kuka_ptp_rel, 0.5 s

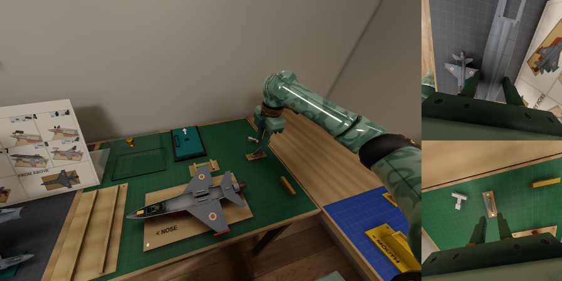R joints 73 51 -51 95 123 -135 -4, 533 -325 902, 0 1 -100, -100 0 0, 24. L joints 96 80 -86 91 123 -107 -45, 468 516 903, 1 0 -100, 100 -1 1, 50. Torso joints 247. Base. Camera 185 -23 1287, 70 -20 -68, -28 -96 0

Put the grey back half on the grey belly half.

R: PTP_REL {A1 -0.08, A2 -0.02, A3 0.04, A4 -0.04, A5 -0.08, A6 0.04, A7 -0.08}
L: PTP_REL {A1 5.41, A2 -4.38, A3 -3.43, A4 18.43, A5 2.34, A6 -2.34, A7 24.11}
L: GRIP(46.0)
